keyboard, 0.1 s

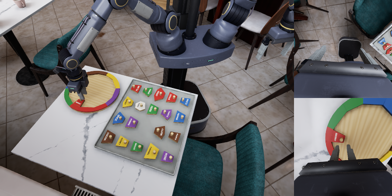R -316 719 617, 0 100 0, 15 0 99, 24. L 527 507 659, 0 100 0, -98 0 -22, 110. Base. Camera 1532, 0 77 64, 100 0 0

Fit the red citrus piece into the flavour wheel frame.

R> d22 w1 z8
